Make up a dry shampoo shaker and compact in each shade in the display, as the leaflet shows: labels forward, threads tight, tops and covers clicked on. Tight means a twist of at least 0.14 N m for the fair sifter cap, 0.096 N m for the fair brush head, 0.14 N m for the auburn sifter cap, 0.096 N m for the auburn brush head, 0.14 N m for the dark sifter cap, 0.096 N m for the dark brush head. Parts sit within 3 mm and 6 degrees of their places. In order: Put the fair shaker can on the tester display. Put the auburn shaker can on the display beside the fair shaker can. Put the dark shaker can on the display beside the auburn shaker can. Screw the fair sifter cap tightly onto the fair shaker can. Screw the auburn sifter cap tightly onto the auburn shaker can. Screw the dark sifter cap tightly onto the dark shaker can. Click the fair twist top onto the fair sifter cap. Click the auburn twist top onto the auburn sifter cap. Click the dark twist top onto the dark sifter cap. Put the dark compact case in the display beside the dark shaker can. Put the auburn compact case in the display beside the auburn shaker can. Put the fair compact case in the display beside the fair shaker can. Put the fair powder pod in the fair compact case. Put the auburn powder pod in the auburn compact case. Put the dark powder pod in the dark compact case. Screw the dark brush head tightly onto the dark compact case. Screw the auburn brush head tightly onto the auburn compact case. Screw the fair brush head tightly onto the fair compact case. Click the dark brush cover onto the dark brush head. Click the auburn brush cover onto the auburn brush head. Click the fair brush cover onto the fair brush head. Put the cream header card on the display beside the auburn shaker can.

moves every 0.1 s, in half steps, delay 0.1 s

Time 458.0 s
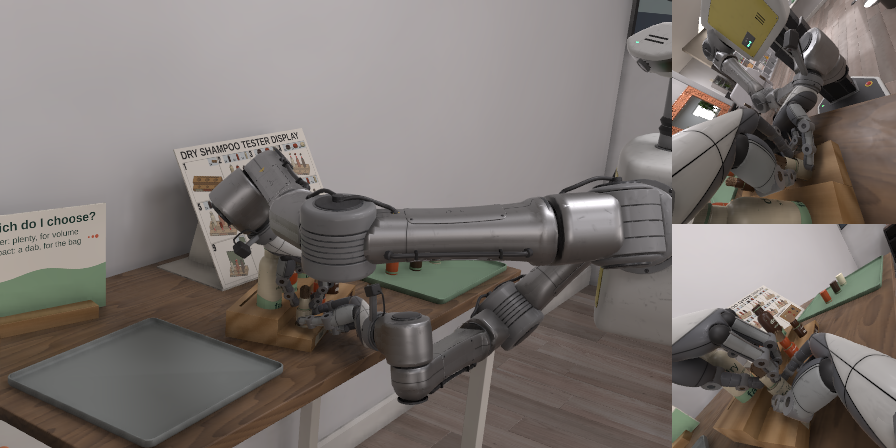C516 R501646622408528526527500596011t516532634i517570635m507549568r489546560e597648645 L499638622506596529401509492015t516466634i525435635m506434636r489454560e510580534

Rt502516495 Lt500501500i500499500m500499500
Rt502516495 Lt499504500i500496500m500496500
Rt502516495 Lt499507500i500493500m500492499r500502505
Rt502516495 L504498501500490500500t499505500r500503507
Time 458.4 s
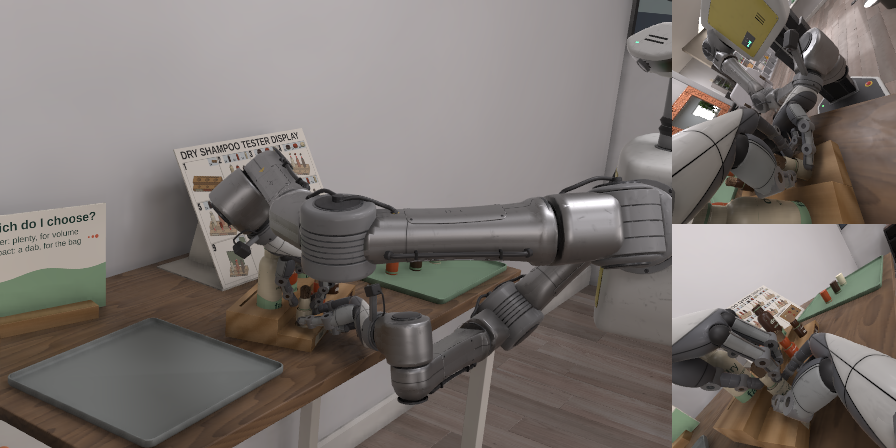C516 R501646622408528526527500596011t516533634i517570635m507549568r489546560e597648645 L499638622506596529401509492021t515468634i525432635m506431636r489454560e510580534

Rt502516495 L506498501500466500500t500502500m500497500r500503507
Rt502516495 L506496499500440502500r500501506e508492428
L509496498500418500500r500500504
L508496500500406500500e516470407
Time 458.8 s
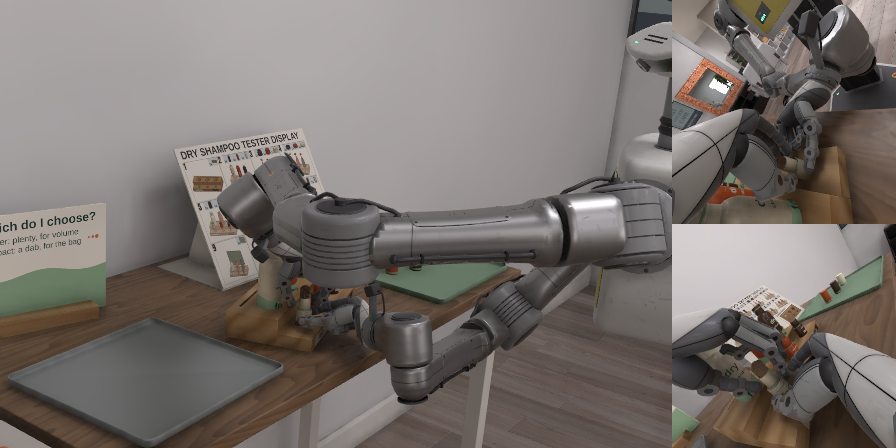C516 R501646622408528526527500596011t516533634i517570635m507549568r489546560e597648645 L499638622497596528408508463029t515472634i525427635m506427635r489457569e511579527

L508500502502402500500e517454424
L507498504502408502500r500500501e514434446
L509496504504422501500
L511494505504436501500
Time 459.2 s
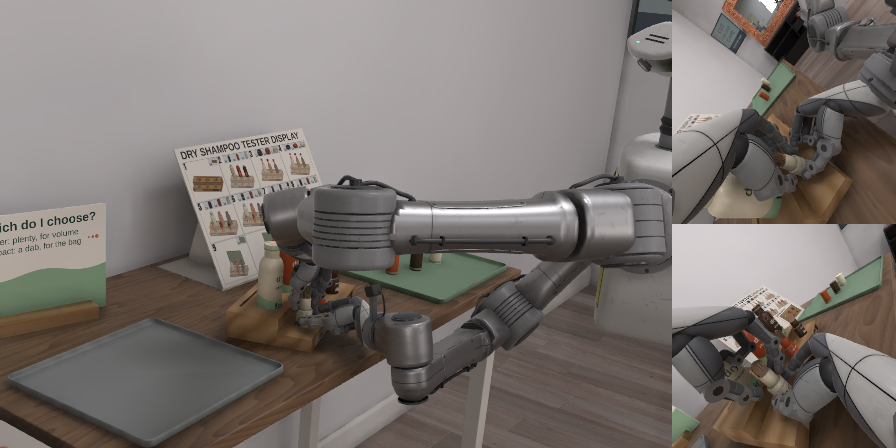C516 R501646622408528526527500596011t516533634i517570635m507549568r489546560e597648645 L499638622480596519451506413029t515472634i525427635m506427635r489457571e514569511

Re498498500 L513498505504436501500e510566474
L511500507502420500500e510622484
L505498505502406500500e508630510
L500496508503402503500
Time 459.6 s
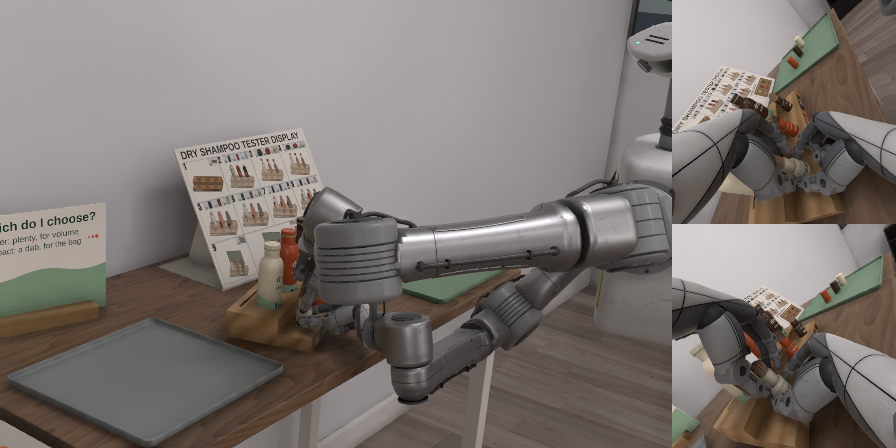C516 R501646622408528526527500596011t516533634i517570635m507549568r489546560e597648645 L500638622474596506501507400029t515472634i525427635m506427635r489457571e516578507

L500494510503406505500
L502496509501418504500e492550574
L503498505499440504500
L502498502499468504500
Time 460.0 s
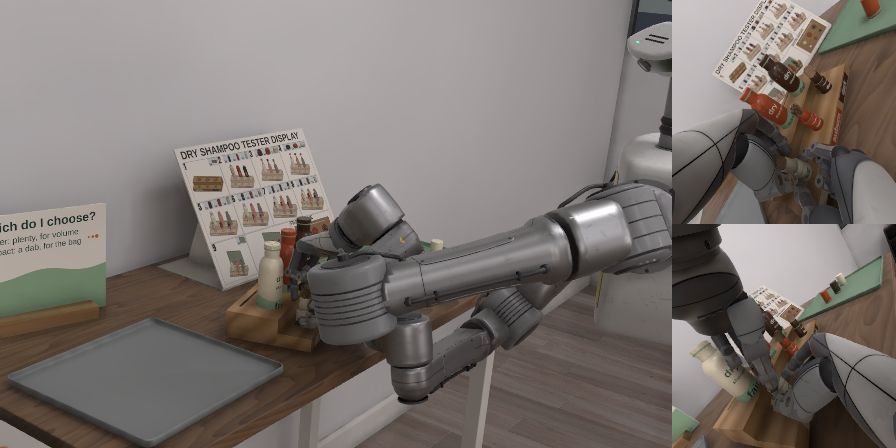C516 R501646622408528526527500596011t516533634i517570635m507549568r489546560e597648645 L500638623474596492558509419029t515472634i525427635m506427635r489457571e515595517

hold
L502498498498498502500
hold
hold
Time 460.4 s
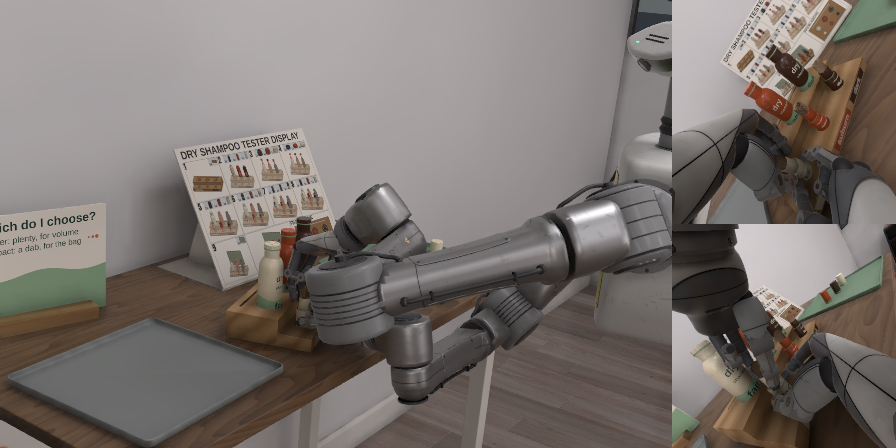C516 R501646622408528526527500596011t516533634i517570635m507549568r489546560e597647645 L500638623474596489565509425029t515472634i525427635m506427635r489457571e515597522

L504498501t500499501i500503500m500503500
Lt501495501i500506500m500506500
Lt501492500i500509500m500509500
L504498501t501493500i500505500m500505500
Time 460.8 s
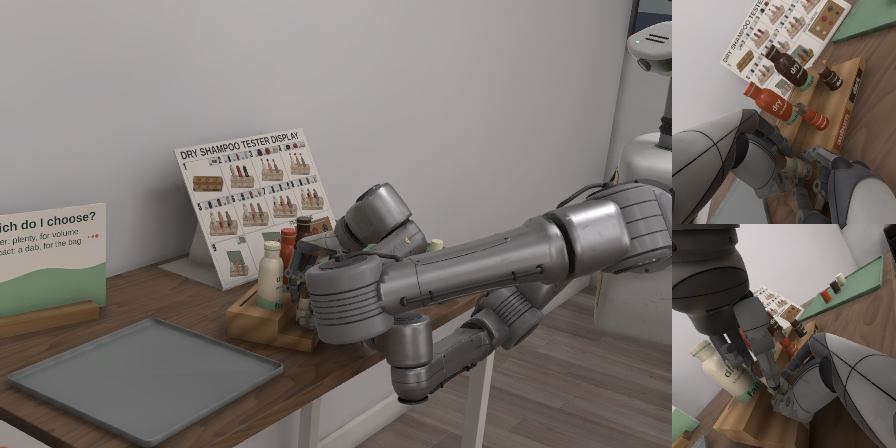C516 R501646622408528526527500596011t516533634i517570635m507549568r489546560e597647645 L500638623474596488565509425022t515469635i525431635m506431635r489457571e515596522

Lt501495500i500505500m500505500
Lt500497499i500502499m500502499
Lt501489496i499506498m500506497r500499498
Lt502481493i499509497m500509495r500500497
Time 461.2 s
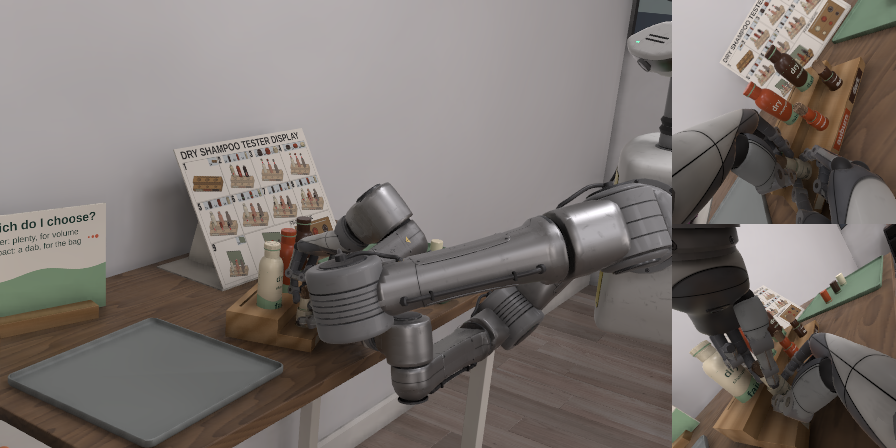C516 R501646622408528526527500596011t516533634i517570635m507549568r489546560e597647645 L500638623474596488565509425015t516466635i526435635m507435636r489457571e515596522

Lt502479493i498509497m500510496r500500497
L504498501500504500500t502480493i498510497m499510496r500500497
L504498499500526500500t502480493r500500497
L503498497500550500500t502480493r500500497
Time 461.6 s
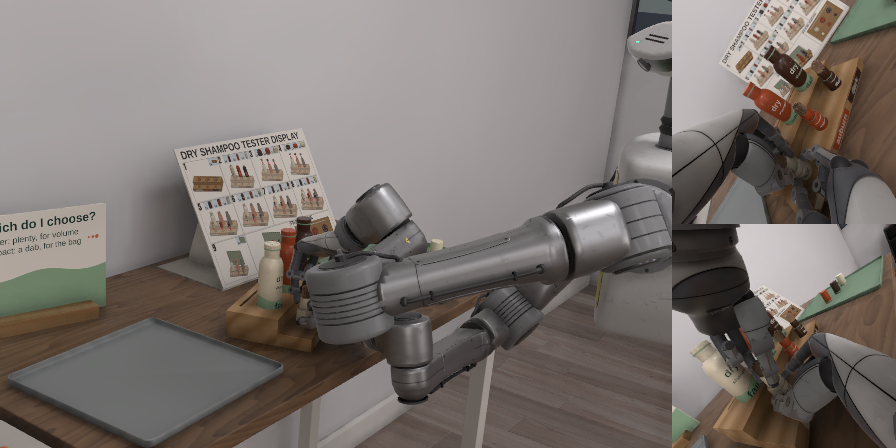C516 R501646622408528526527500596010t516533633i517570635m507549568r489546560e597647645 L500638623474596489563509423012t516464634i525436635m506436635r489456567e515596522

L503498495500574500500t502480493r500500497
L503500495500590500500t501480493i499511496r500499497e507438430
L501500494500594498500t501480493r500499497
L499500494502592498500t501481493r500499497
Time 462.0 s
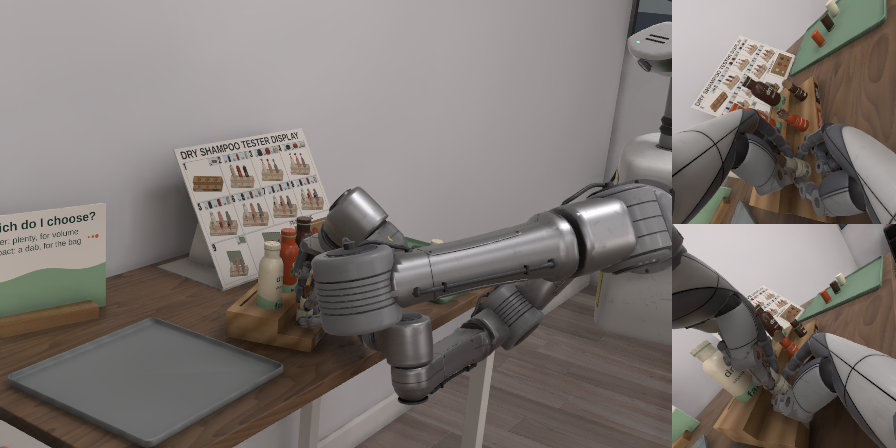C516 R501646622408528526527500596010t516533633i517570635m507549568r489546560e597648645 L500638623471596503513507401012t516464634i526436635m506436635r489456563e516588510

L497500495502584498500t501481493r500499498
L495500495502572498500t501481493
L495500497500568498500t501481493r500498499e490476528
L497500497498576498500t501481493
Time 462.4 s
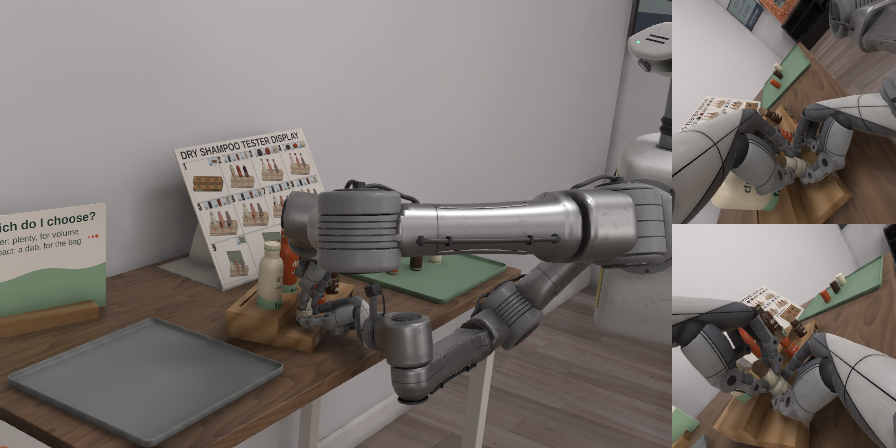C516 R501646622408528526527500596011t516533633i517570635m507549568r489546560e597648645 L499638622477596519457508410011t516463633i526436635m506436635r489455561e515569508

L498500498498588498500t501482494
L500498500500596498500t501482494i497511496
L500498502500596498500t501482494
L500498502498586498500t501481493
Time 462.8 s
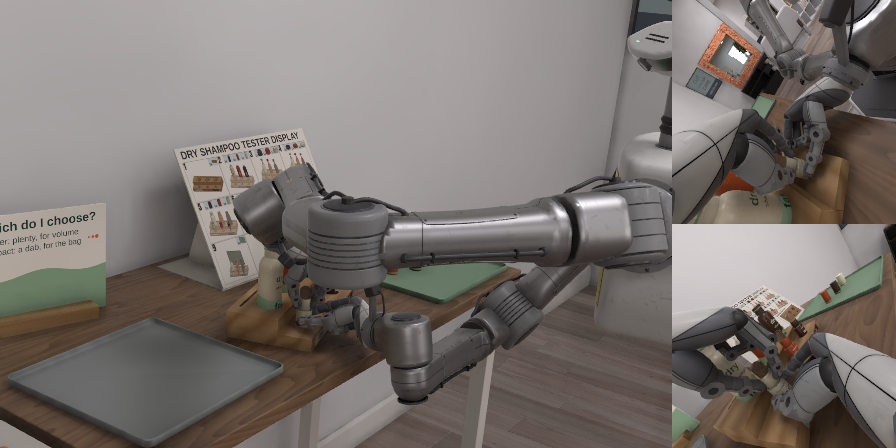C516 R501646622408528526527500596011t516533633i517570635m507549568r489546560e597647645 L499638622493595529413508452011t516463634i526436635m506436635r489453560e513576517

L500498502498570500500t501481493e490512592
L502498502498544500500t501481493
Lt500481494
Lt500482494m500511495
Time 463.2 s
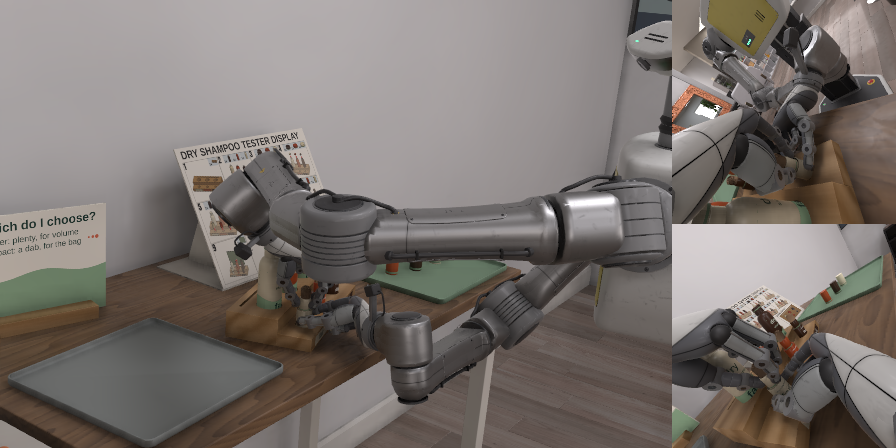C516 R501646622408528526527500596011t516533633i517570635m507549568r489546560e597647644 L499638622506595530401509492011t516463633i525436635m506436635r489453560e510580533

Lt500482494
Rt503518495i502481494r500500501 Lt500485495i498509497m500508496
Rt505530488i505470487m500500501 Lt500494499i499503499m500503499
Rt506539482i507462481 Lt500501500i500499500m500499500
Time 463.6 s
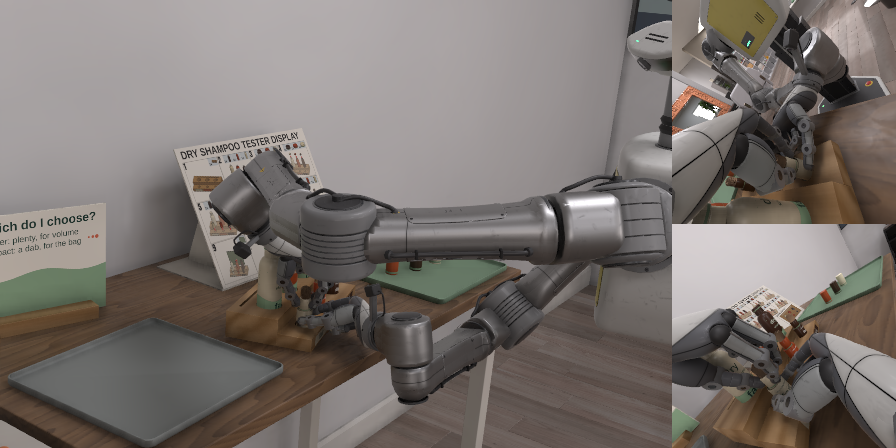C516 R501646622408528526527500596010t516533634i517570635m507549568r489546560e597647645 L499638622506596529401509492012t516464634i525436635m506436635r489453560e510580534

Rt506539482 L502498500
Rt506540481i508461480 Li500499500m500499500
Rt506540481 Lt500501500i500499500
Rt506539481m500500499r500500499 L504498501500502502500t500502500i500497500m500498500
Rt506539481 Lt499507500i500493500m500493500r500501503
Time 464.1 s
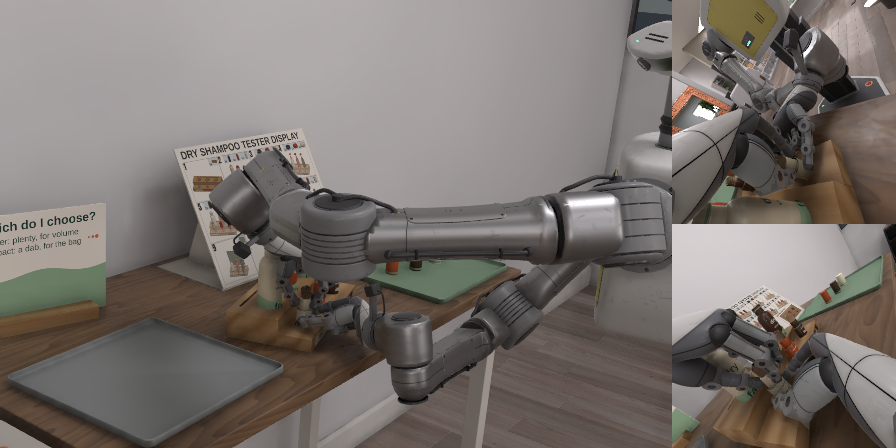C516 R501646622408528526527500596009t516534633i516569635m507549568r489546561e597647645 L499638622506596529401509492016t516466634i525434636m506433636r489453560e510580534

Rt506539481 L504498501500496500500m501492499r500501505
Rt506539482 L504498501500476500500t499504500m501495499r500501506
Rt506539482 L504498499500454500500m501499500r500501506
Rt506539482 L507498497500432500500r500501505e509490422
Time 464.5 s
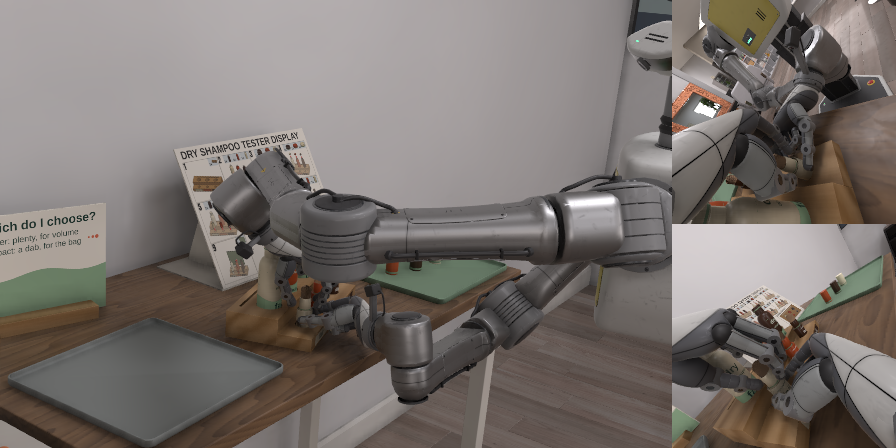C516 R501646622408528526527500596009t516534633i516570635m507549567r489546560e597647645 L499638622504596529401509486029t515472634i526427636m506426635r489454565e510580532

Rt506539482 L508496500500416500500r500502504
Rt506539482 L508496502500408500500e515462413
Rt506539482 L508498502502408500500e516448430
Rt506539482 L507496504504418501500r500500501e512442456
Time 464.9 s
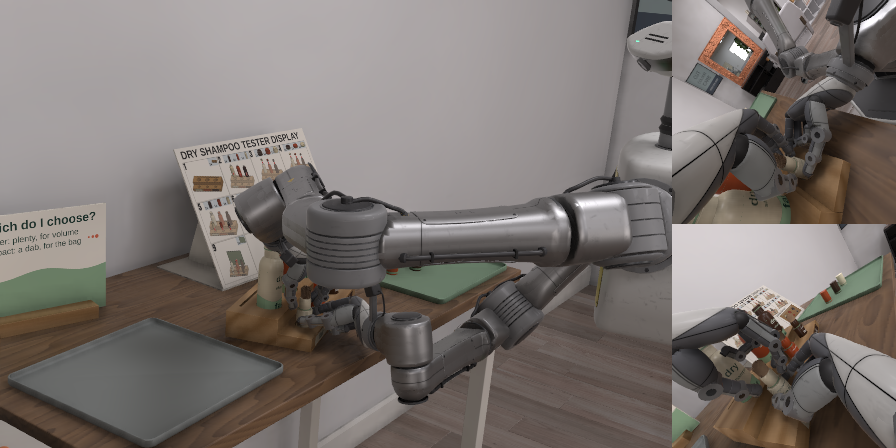C516 R501646622408528526527500596009t516534633i516570635m507549567r489546560e597648645 L499638622488596525424507436029t515472634i526427636m507427636r489456571e513575516

Rt506539482e498494498 L507494504504430501500e510456472
Rt506539482 L511498505504438501500e508516471
Rt506539482e496504499 L513500505502432500500e510586472
Rt506539482 L507498506502422500500e509612486
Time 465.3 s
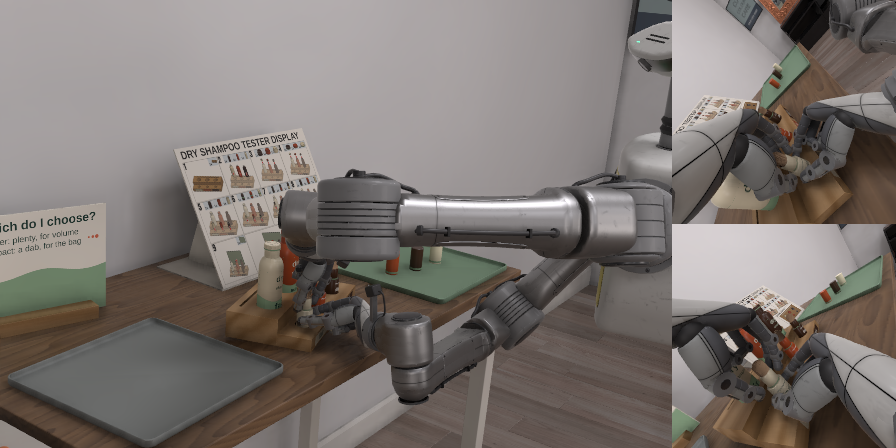C516 R501646622408528526527500596009t516534633i517569635m507549567r489546560e597648645 L499638622477596515467507406029t515472634i526427636m507427636r489456571e515568508

Rt506539482 L503496507503422503500
Rt506539482 L503496507503432503500
Rt506539482 L503494507503454503500
Rt506539482
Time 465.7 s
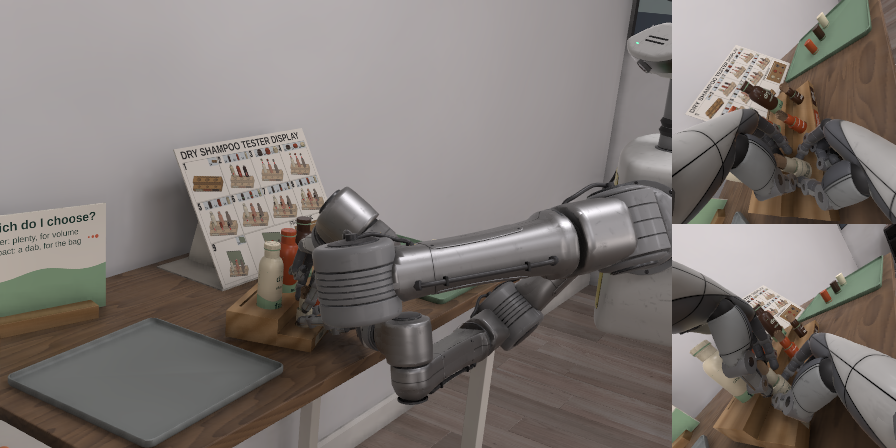C516 R501646622408528526527500596009t516534633i516570635m507549567r489546560e597648645 L500638623473596503518508402029t515472634i526427636m507427636r489456571e516587509

Rt506539482
Rt506539482 L502498500500500502500
Rt506539482 Li500501500m500501500
Rt506539482 L504498501t501497500i500505500m500505500
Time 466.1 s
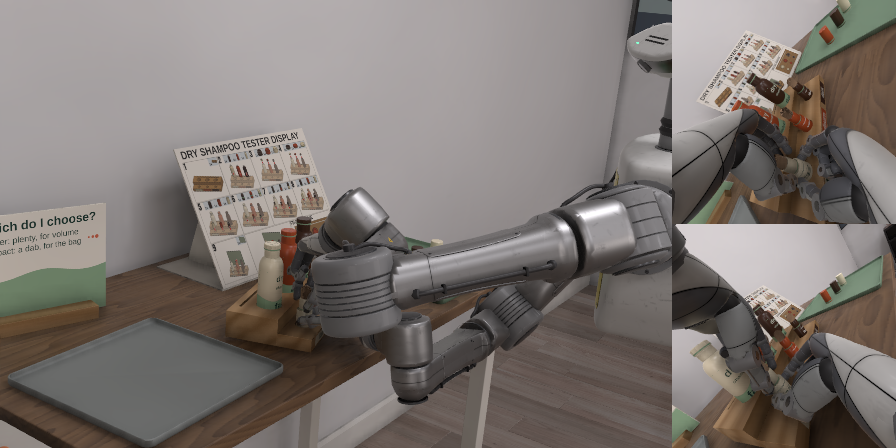C516 R501646622408528526527500596009t516534633i516570635m507549567r489546560e597648645 L500638623472596501527509404029t515472634i526427636m507427636r489456571e516589510

Rt506539482 L506500501t501493501i500508500m500508500
Rt505539482 L506500501t502490501i500508500m500506500
Rt505539482 Lt501494500i500506500m500506500
Rt505539482 Lt500498499i500501499m500502499
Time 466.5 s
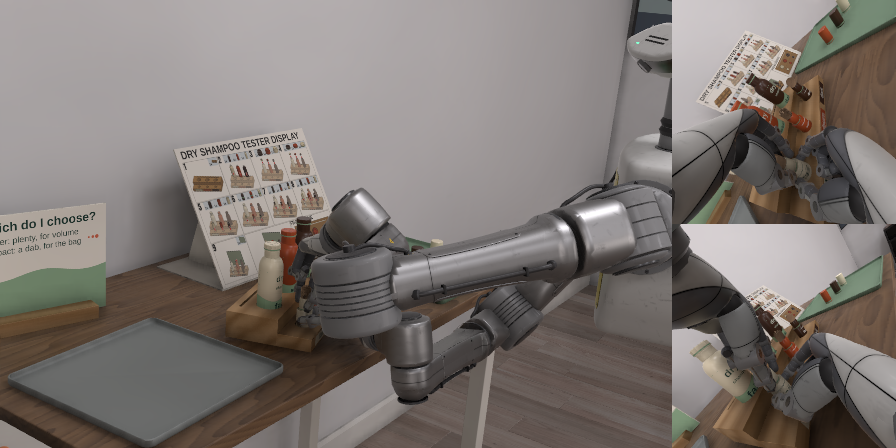C516 R501646622408528526527500596009t516534633i516570635m507549567r489546560e597648645 L500638623471596501527509404016t516466635i526435636m507433636r489456571e516590510

Rt505539482 Lt501487495i499506497m500507496r500500498
Rt505539482 Lt503475491i498510496m499512494r500500497
Rt505539482 Lt503470488i498513496m499514494r500500497
Rt505539482 Lt503472489i498512496m499514494r500500497
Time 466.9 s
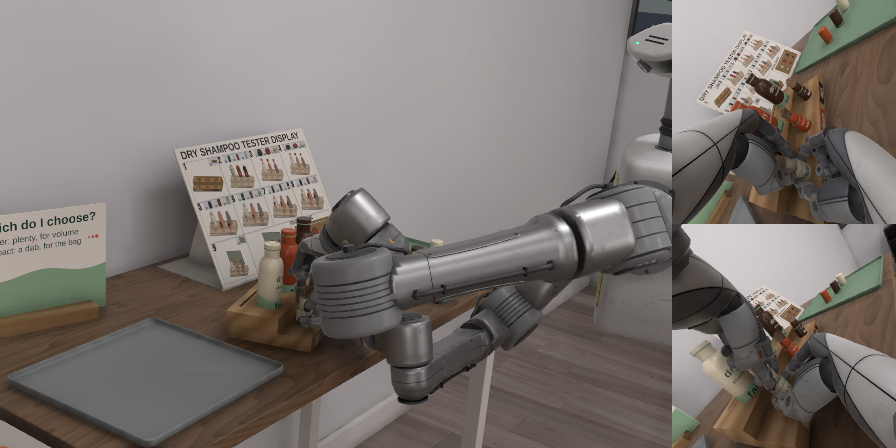C516 R501646622408528526527500596009t516534633i516570635m507549567r489546560e597648645 L500638623471596501527509404012t516464634i525437635m507435635r489456569e516590510

Rt505538482 Lt503472488m499514493r500500497
Rt505538482 L502498500500516500500t503472488r500500497
Rt505538482i508460479 L502498498500540500500t503472488r500500497
Rt505538482 L501498496498562500500t502472488i497512495r500499497
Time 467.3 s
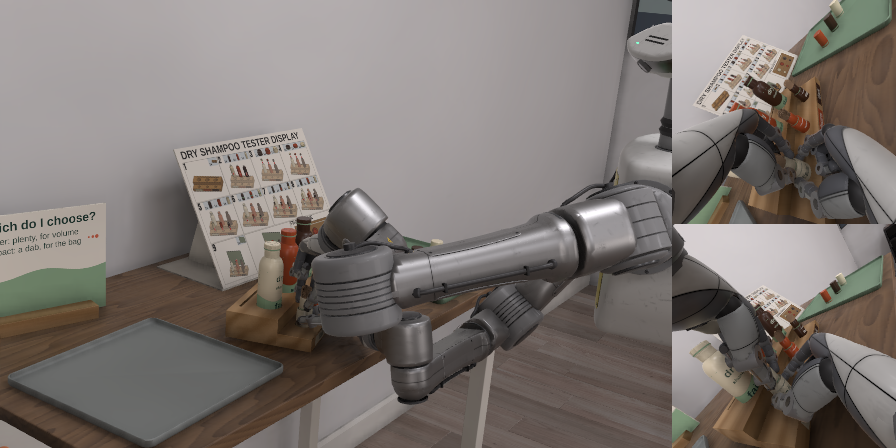C516 R501646622408528526527500596009t516534633i516570635m507549567r489546560e597648645 L500638623472596503519509402011t516463634i526437635m506435635r489456566e516589509

Rt505538482 L501498494500576500500t502473489r500499497
Rt505538482 L499498496500578500500t502473489r500499497
Rt505538482 L495498497502570500500t502473489i498513495
Rt505538482 L495498497500564500500t502473489r500499498e490478526
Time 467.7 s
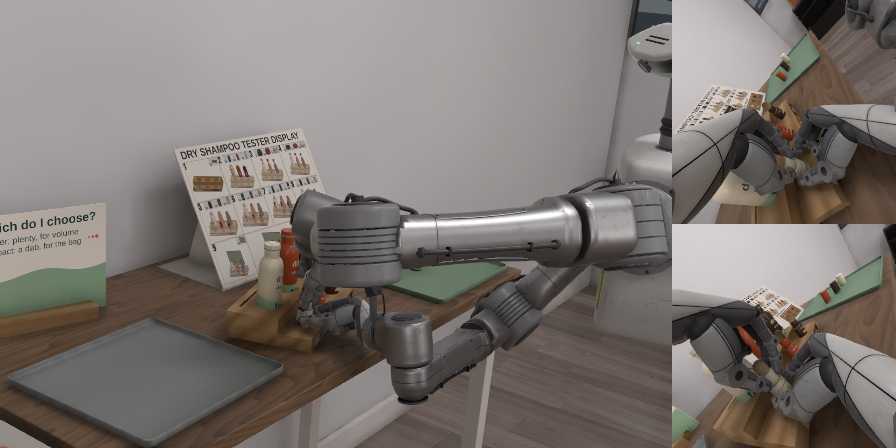C516 R501646622408528526527500596009t516534633i516570635m507549567r489546560e597648645 L500638622476596516468508406011t516463634i525436635m505435635r489455562e516573507

Rt505539482 L497498497500572500500t502473489
Rt505539482 L498498498500584498500t501473489r500499499
Rt505539482 L500496500500580498500t501474490i498514495
Rt505539481i508461480 L500496502500564498500t501474490
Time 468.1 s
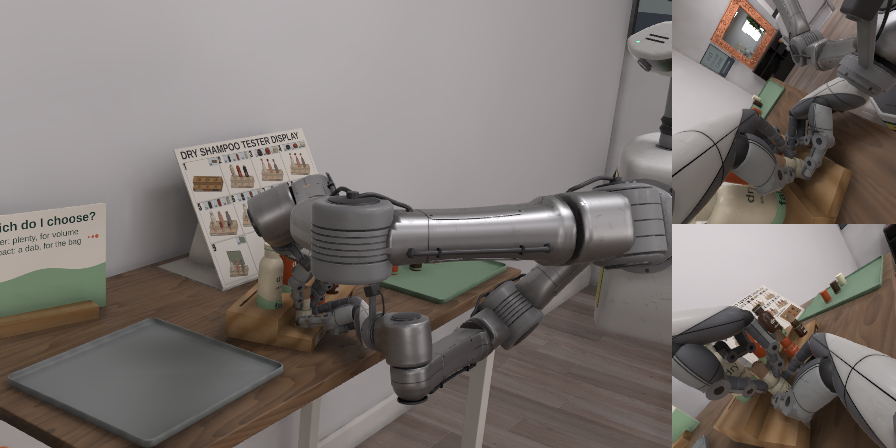C516 R501646622408528526528500596009t516533634i516569635m507549567r489546560e597647645 L499638622488595527424508435011t516463634i525436635m505435635r489454560e514573513

R504498501500500500500t505539481 L502496502498542500500t501474490
Rt505539481 L502496502498524500500t500475490m501515493
Rt505539481 L503496503498512500500t500476490
Rt505539481 L503498503500506500500t500476490
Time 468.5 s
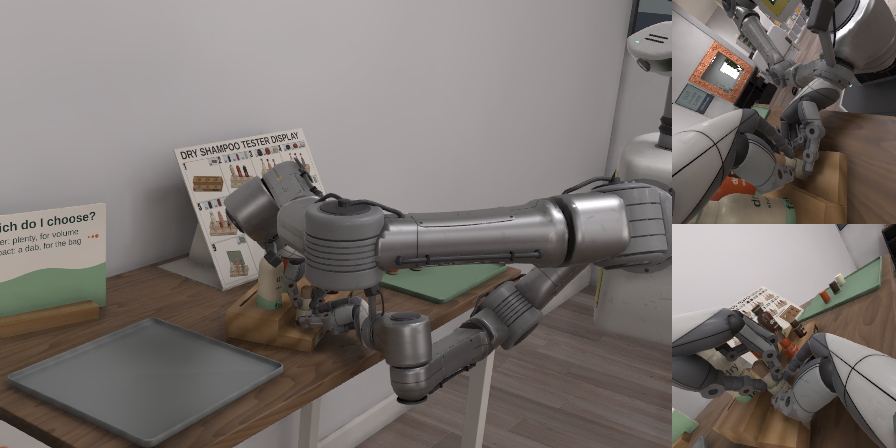C516 R501646623408528527528500596009t516533634i516569635m507549567r489546560e597647644 L499638622495596529410509457010t517462633i526436635m506434636r489454560e512578521

Rt505539481 Lt500476490m500516492
Rt505539481 Lt500476490
Rt504536485i507464483 Lt500476490
Rt502517495i503483495 Lt500476490
Rt500499500i500500501 Lt500476490
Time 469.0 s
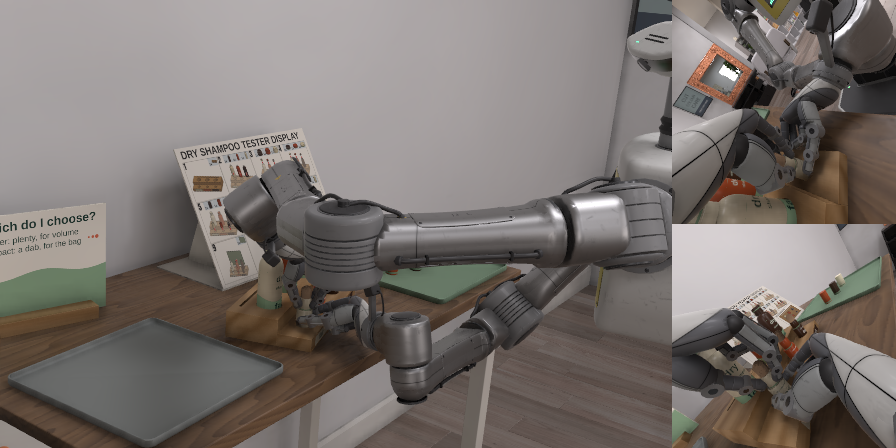C516 R501646623408528527528500596010t516533634i516569635m507549567r489546560e597647644 L499638622496596529410509458010t517462633i526437635m506434636r489454560e512578522

Ri500501500 Lt499476490
L504498501t499476490
Rt500500499i500500499 Lt499475490
Rt500499500i500501500 Lt499475490
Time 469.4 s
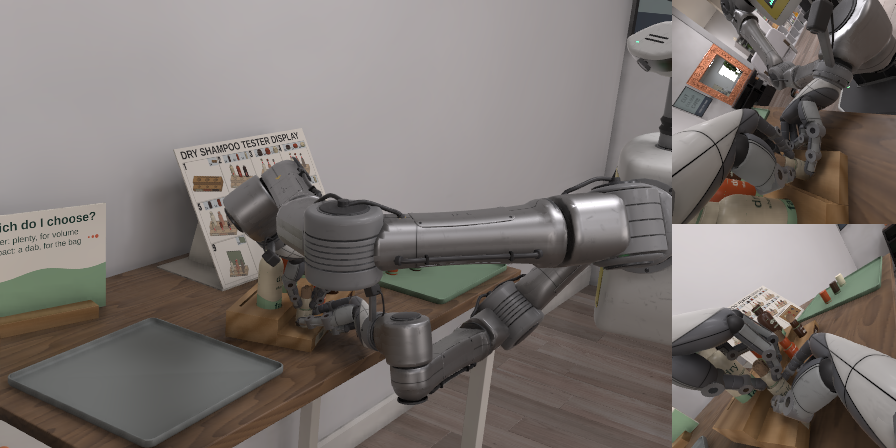C516 R501646622408528527528500596013t515531634i516572635m507549567r489546560e597647644 L499638622496596529410509458010t517462633i526437635m506434636r489454560e512578522

Rt499494500i500505500m500499502r500499502 Lt499475490
Rt498489500i500510500m500499506r500499506 Lt499475490
R515494497i500510500m499500507r500499506 Lt499476490
R530488492t499495500i500505500m499500507r500499506e497500512 Lt499476490
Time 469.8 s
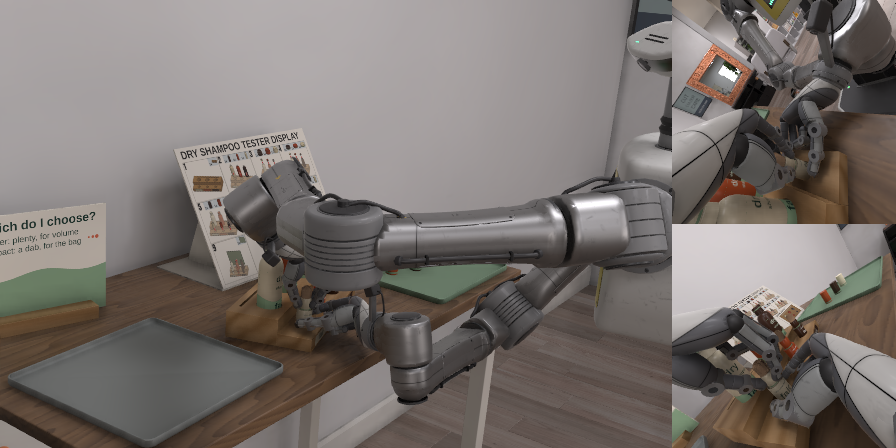C516 R501646622408528527528500596024t514523634i516579635m507548571r489545564e597647644 L499638622496596529409509458010t517462633i526437635m506434636r489454560e512578522

R552484487i500499500m500500506r500499505e500500520 Lt499476490
R567478482m500499505r500499505e517514506 Lt499475490
R566480482e534528485 Lt499475490
R552482487m500500502e536528477 Lt499476490
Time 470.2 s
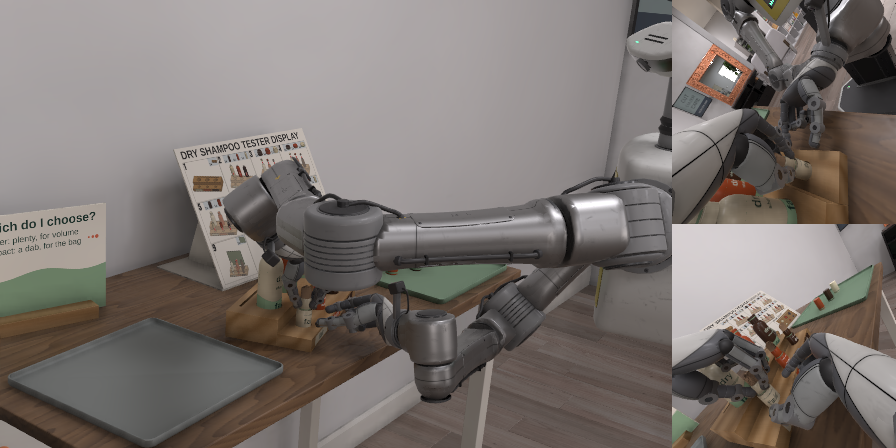C516 R512643619408528526527500596027t514521634i516581635m507547579r489544570e599649647 L499638622496596529409509459010t517462633i526437635m506434636r489454560e512578522

R530490492m500500501e524516483 Lt499476490
Lt499476490
R504498501 Lt499476490
Lt498476490
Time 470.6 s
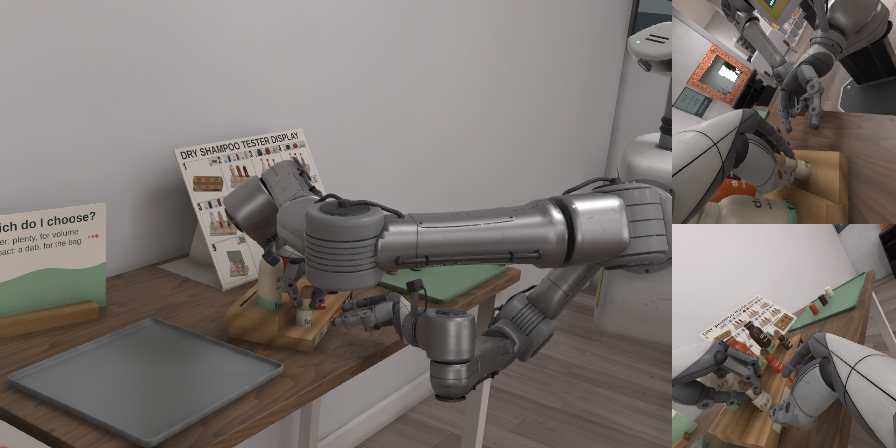C516 R517641618408528526527500596027t514521634i516581635m507547580r489544571e604653644 L499638622496596529409509459010t517462633i526437635m506434636r489454560e512578522

Lt498476490
Rt500499501i500503501m500500502 Lt498476490m500517491
Rt498491502i501510502m499502517 Lt498476490
Rt497480501i504521501m498521541 Lt498475490
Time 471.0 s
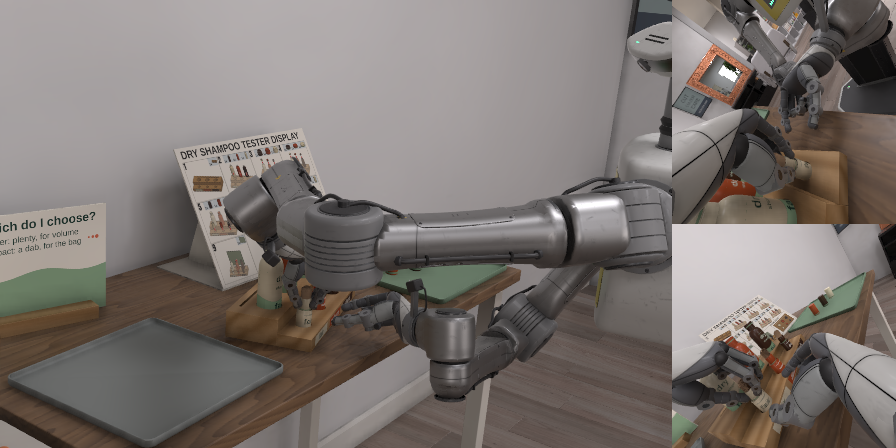C516 R517641618408528527528500596029t513520634i516583636m507547581r489544571e604653644 L499638622496596529409509459010t516463633i526438635m507434635r489454560e512578522

Rt496474499i507526499m498543550 Lt498475490m498516492
Rt497478497i505518498m499554535 Lt498474490
Ri506511498m502542515 Lt498475490
Rm502527502 Lt498475490
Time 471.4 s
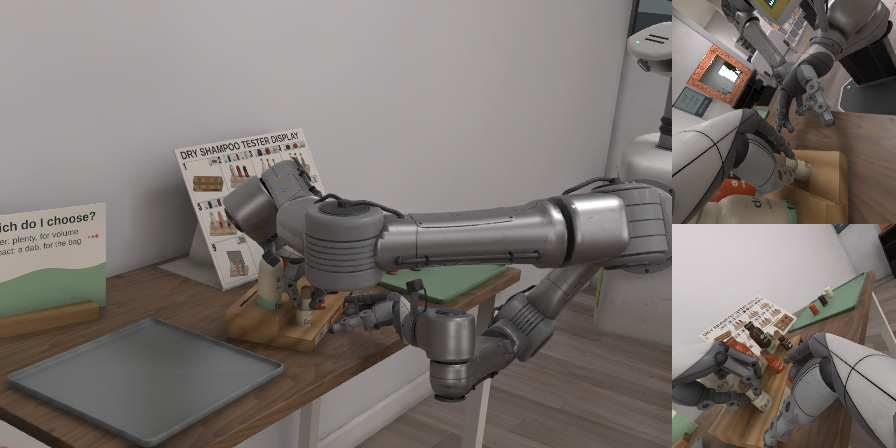C516 R517641618408528527528500596093t509492634i522609636m505594635r489544571e604653644 L499638622496596529409509459010t516463634i526438635m506435635r489454560e512578522

Lt498475490
Rt500503501i500499501m501501499 Lt498477492i497511496m500515493
Rt501507501i500495501m500493500 Lt499490497i499505498m500507497
Rt502510501i500492501m500489500 Lt500501500i500499500m499500500
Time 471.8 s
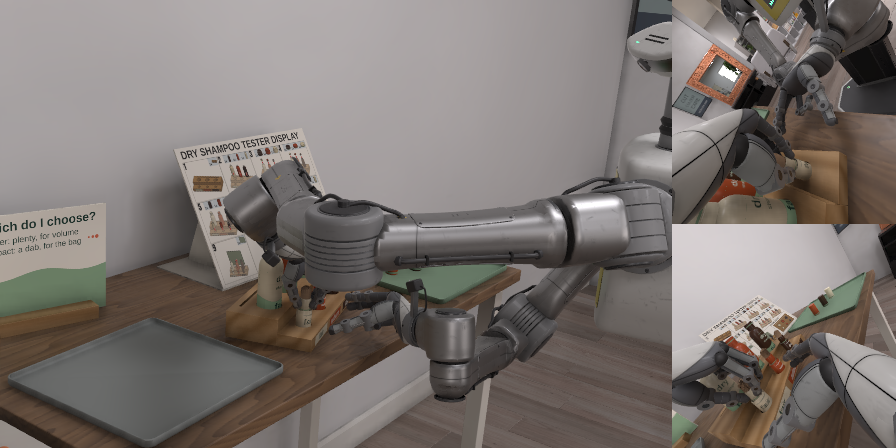C516 R517641618408528527528500596103t509491633i526611635m507610635r489544571e604653644 L499638622496596529409509459011t516463634i526438635m507435635r489454560e512578522

Rt502511500i500490500m500489500 Lm499499500
Rt502510500i500490500m500489500 Lm500499500
Rt502510500i500490500m500489500 Lt500500499i500499500
Rt502510500i500490500m500489500 Lt500501500i500498500m500499500
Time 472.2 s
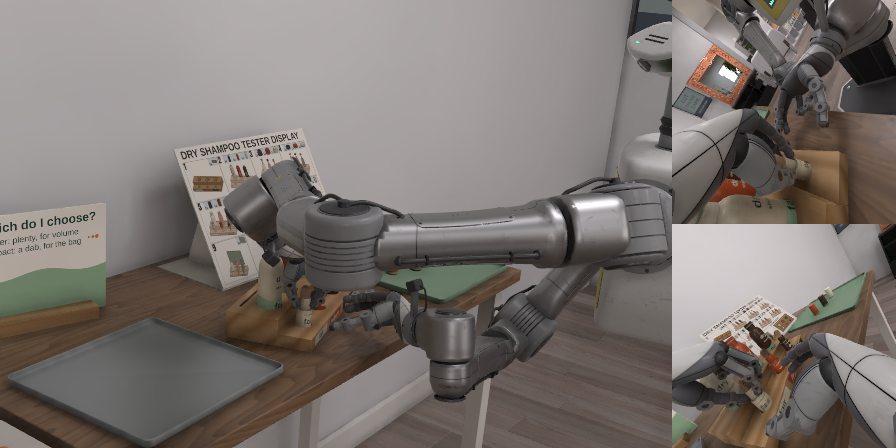C516 R517641618408528527528500596076t511505634i525599636m507596636r489544571e604653644 L499638622496596529409509459014t516465634i527436635m506433636r489454560e512578522

Rt502511500i500490500m500489500 Lt499505500i500493500m500495499r500501502
Rt502510500i500490500m500489500 Lt499509500i499489500m501491499r500501505
R510496519499494496500t502510500i500490500m500495500e502502529 L502480500t499507500i499492500m501494499r500501507
R520492541498484489500t501508500i500490500m500495500e510506566 L502458500t499503500r500501506e498474502
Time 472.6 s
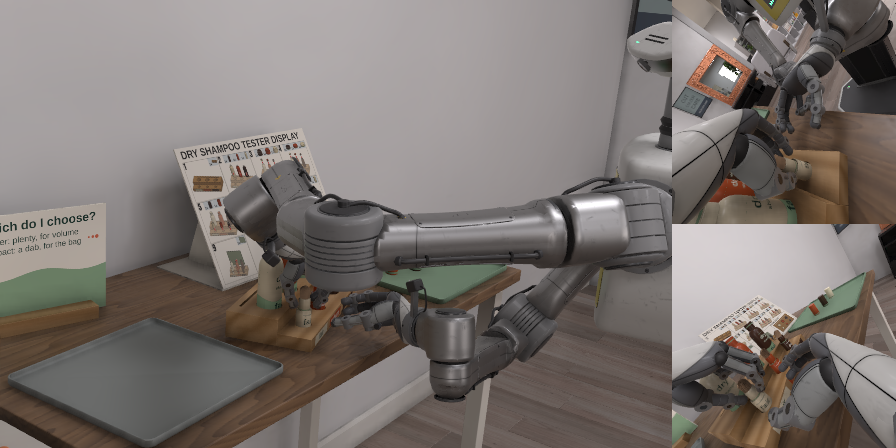C516 R517641618408528527528500596053t513516634i525588636m507583636r489544571e604653644 L499638622496596529409509459025t515470634i526430635m506428635r489455562e512578522

R529488572497472479500t500502500i500495500m500497500e544520590 L503436488496486499500m500501500r500501505
R538484598494460470500t500502500i500496500e580534593 L505422470494464499500r500501504
R545480610497454467500t500504499i500496499m500497499e589528606 L504426446492446498500
R547478613502452466500t500499500i500499500m500499500e575504623 L502444427493438496500
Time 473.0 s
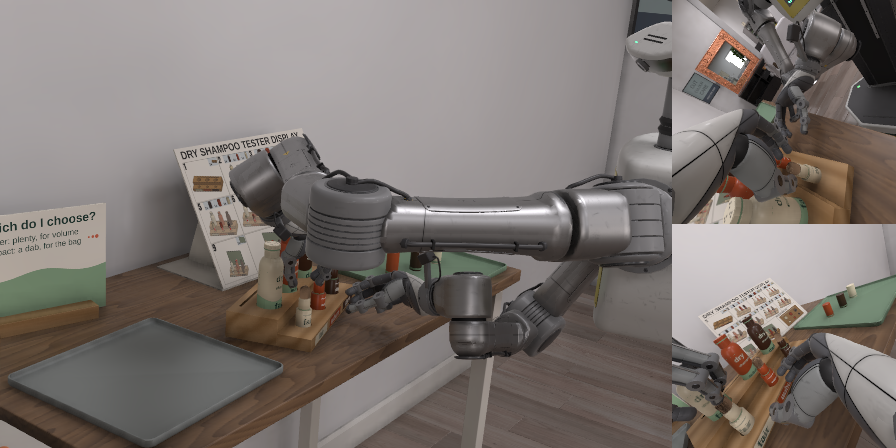C516 R523640633411545504504500600040t514522634i525578636m507578636r489544571e613657660 L499625618492596525418508444031t515473634i526426635m507426635r489456570e513570516

R543478612505454466500t500500501i500501500m500501500e562478637 L498462418493434494500r500500501
R542480614508454465500i500501500m500501500e559460642 L496470415493432494500
R543480612510452465500t500501500e558444644 L499474414493432492500
R543478610514452466500e563428641 L501474414493434492500
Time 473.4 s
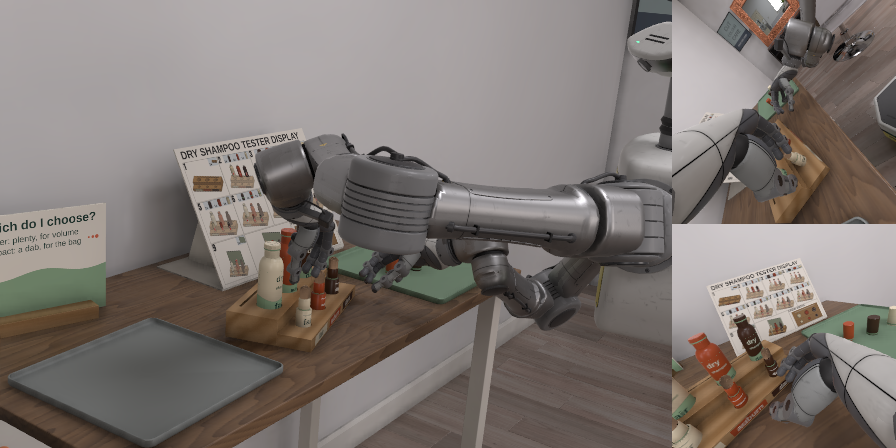C516 R532637656429566478470500595039t514523635i525577635m507578635r489544571e627654688 L498617600485598514454506412031t515473634i526426635m507426635r489456571e522557495

R541478610518452467500e566410636 L499474414494434490500
R540480607519452469500e572396627 L497474413496434491500
R540482605521454470500e575386615 L497476413496432491500
R542482606525454473500e576378599 L497474413498432489500
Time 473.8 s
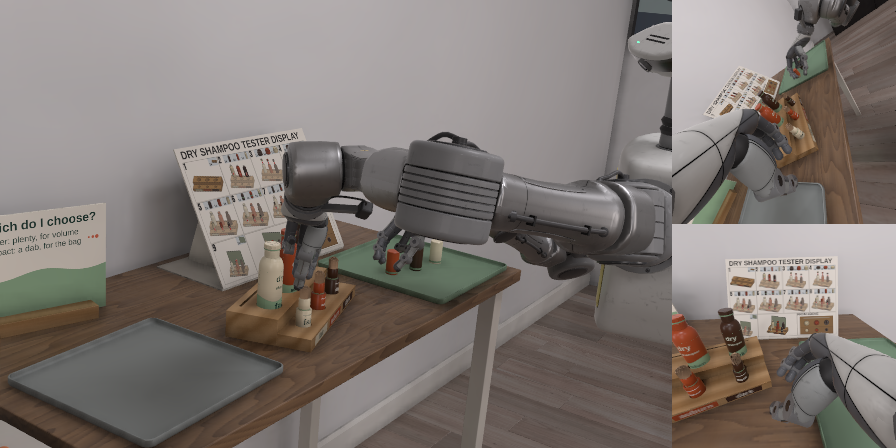C516 R541634677456583467438499579038t514524634i525577635m507578635r489544571e642637716 L497612581487599504500504400031t515473634i526426635m507426635r489456571e536548478

R542482606526452473500 L497474413498432489500
R540484605528452475500 L495476411500434490500
R540482605529454480500 L495476411500434490500
R540484605531454482500 L495476411502434490500
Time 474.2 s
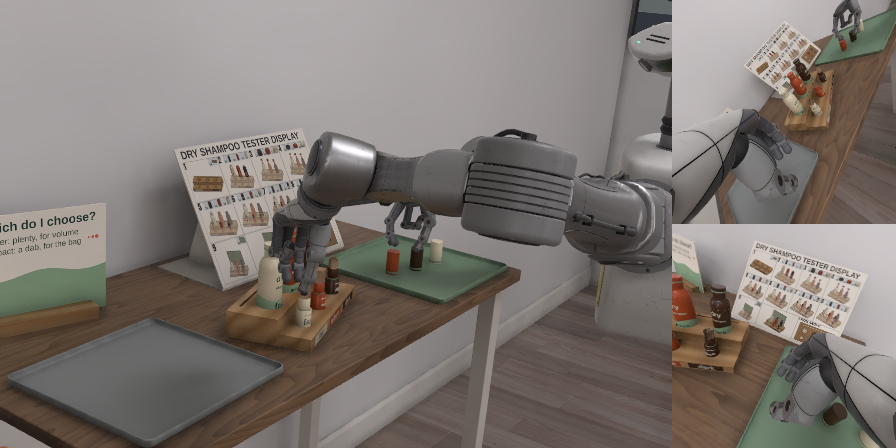C516 R550631699483595474415499553038t514524634i525577635m507578635r489544571e657611734 L496607563494600499547502412031t515473634i526426635m507426635r489456571e551544465

R543490604534454485500 L496480427502446492500
R541496599535454489500 L497486448501464496500
R533508575526464492500 L498492471500480498500
R519520543515478495500 L500494484500490498500
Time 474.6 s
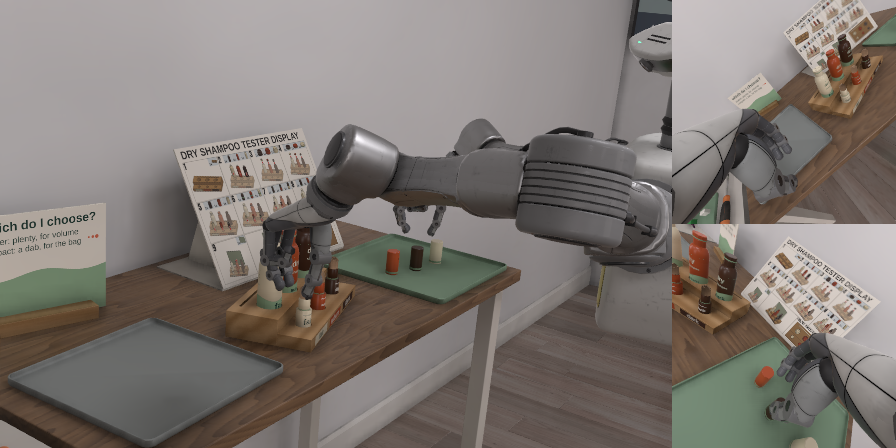C516 R559629721498600495402499522038t514524634i525577635m507578635r489544571e670591739 L495604549499600500574501433031t515473634i526426635m507426635r489456571e563541459

R510522519509490498500 L502496490498494498500
R506516510504496499500 L501498494
R503506503502498500500
R502504500 L502498498
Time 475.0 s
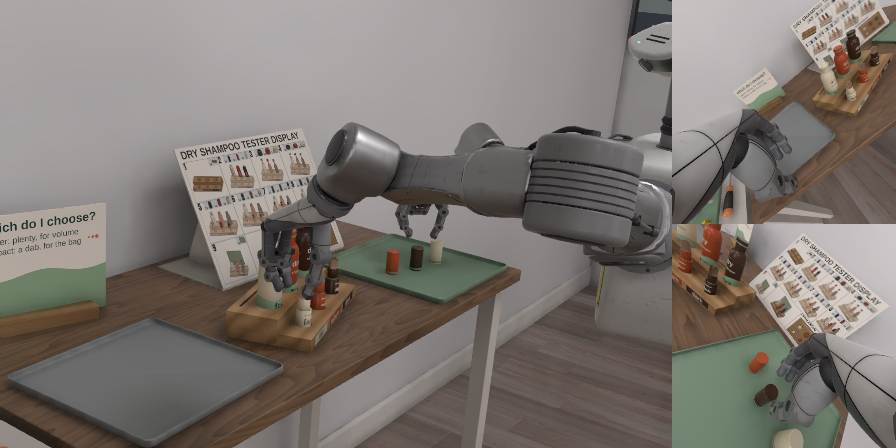C516 R561633725500600500401500514038t514524634i525577635m507578635r489544571e673588739 L495603547500600500577499436031t515473634i526426635m507426635r489456571e565541458

hold
hold
R502498498
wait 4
R502500498 L500500498
hold
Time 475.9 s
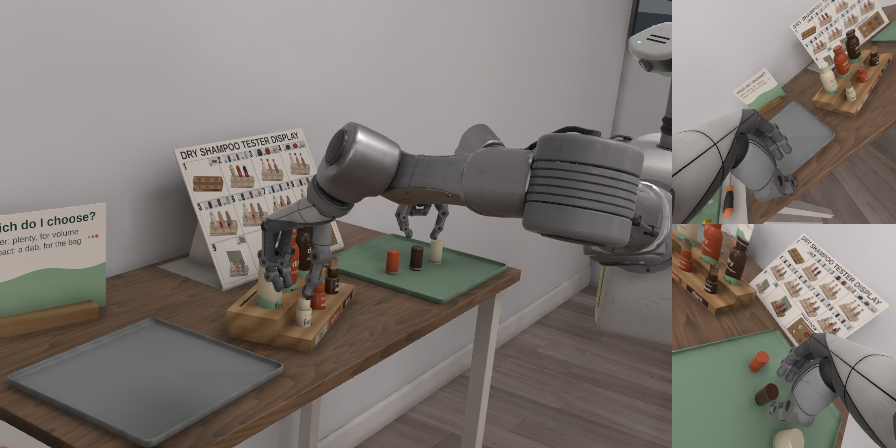C516 R561634725500600500401500514038t514524634i525577635m507578635r489544571e673589739 L495603547500600499577499436031t515473634i526426635m507426635r489456571e565541458

hold
L502498498
hold
R500500498
R498510498
R496524499
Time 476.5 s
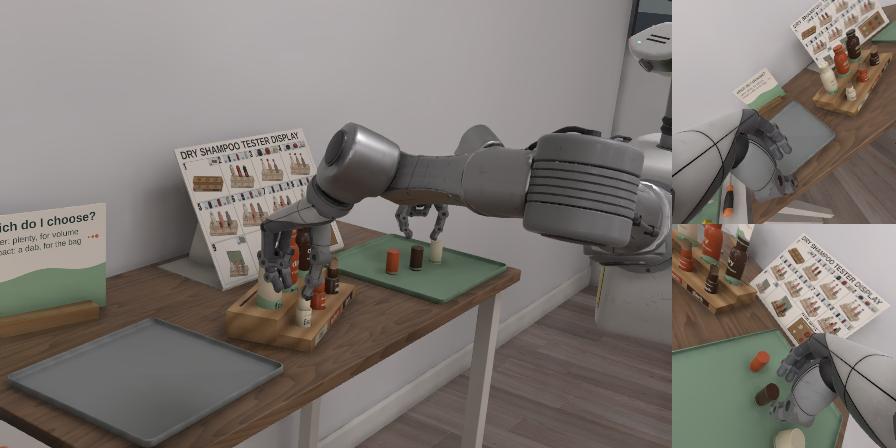C516 R561634725500600500401500514038t514524634i525577635m507578635r489544571e673589739 L495603547500600499577499436031t515473634i526426635m507426635r489456571e565541458

R498536500
R498540500
R500536500
R502524498
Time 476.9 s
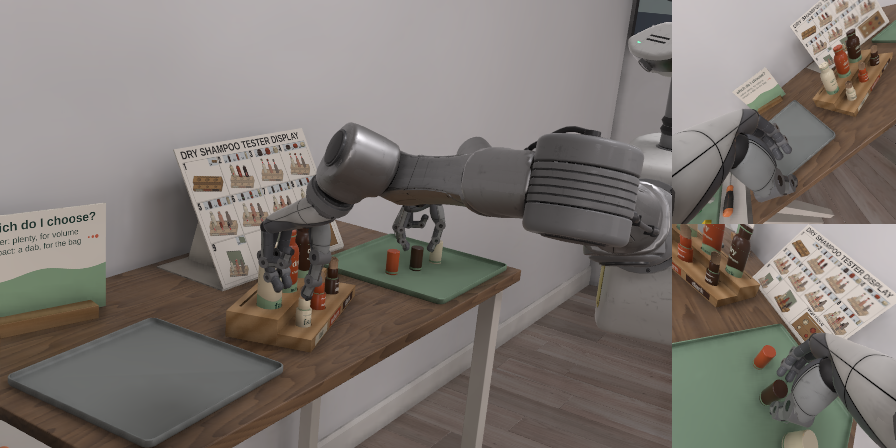C516 R560642725500600500401500514038t514524634i525577635m507578635r489544571e673594739 L495603547500600499577499436031t515473634i526426635m507426635r489456571e565541458

R502512498 L502498498
hold
hold
R502500500502498498500
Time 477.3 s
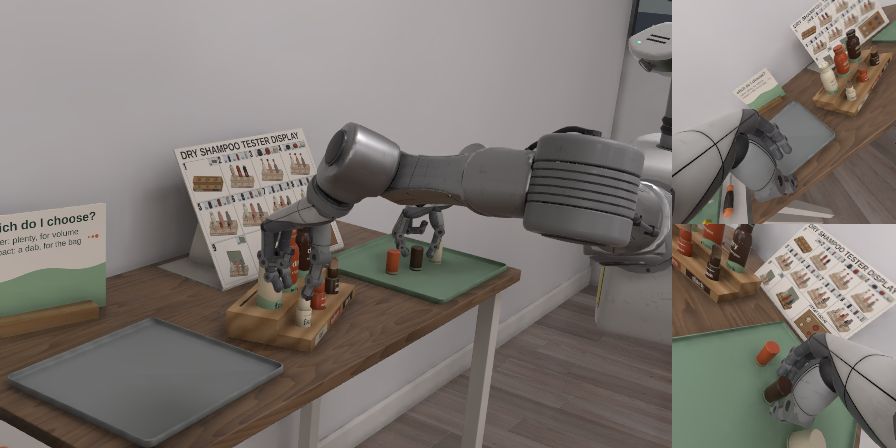C516 R560644725500600500401500514038t514524634i525577635m507578635r489544571e673596738 L495603547500600499577499436031t515473634i526426635m507426635r489456571e565541458

R502502500t501504500i500496500m500496500
R502502500500500500500t501507500i500493500m500493500
Rt502510500i500490500m500490500
R502498498t500501500i500499500m500499500
